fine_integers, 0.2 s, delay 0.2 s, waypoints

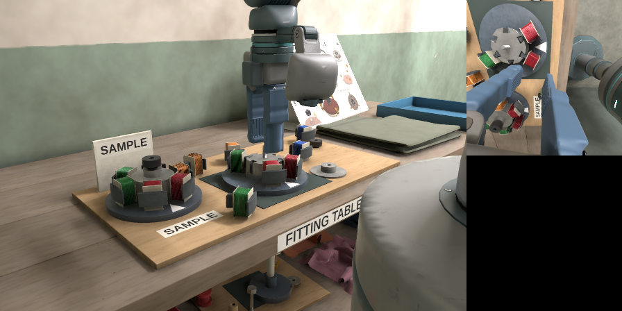R 437 -95 109, -1 -1 -100, -97 25 1, 39. Camera -17 343 292, 75 -59 -31, -62 -78 -1
43663,-9454,10883,19218,-24702,12,3949

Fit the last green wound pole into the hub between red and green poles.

41523,-4789,9631,25912,-17641,-141,3948
